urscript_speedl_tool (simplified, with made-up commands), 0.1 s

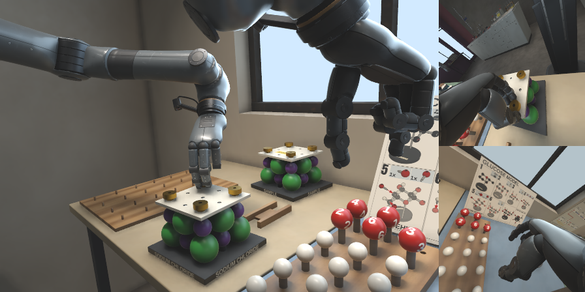R 162 85 333, 0 100 0, 97 0 22, 40, tips 17 8 124, 27 84 125, 6 44 75, -13 40 67. L -47 200 641, 0 100 1, 13 -1 99, 25, tips 17 -26 124, 26 -69 125, 6 -67 124, -13 -42 57. Base. Camera 329, -2 20 98, 100 8 0

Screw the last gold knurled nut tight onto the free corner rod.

right: speedl(in_tool([0.000, 0.000, 0.000, 0.00, 0.00, 0.00]), a=5)
right: rq_move(150)
right: set_thumb([0.000, 0.000, 0.000])
right: set_index([0.000, 0.000, 0.000])
right: set_middle([0.000, 0.000, 0.000])
right: set_ring([0.000, 0.000, 0.000])
left: speedl(in_tool([0.001, 0.005, 0.002, -0.04, 0.01, -1.99]), a=5)
left: rq_move(181)
left: set_thumb([0.000, 0.000, 0.000])
left: set_index([0.000, 0.000, 0.000])
left: set_middle([0.000, 0.000, 0.000])
left: set_ring([-0.001, 0.010, 0.030])
set_base([0.000, 0.000, 0.00])
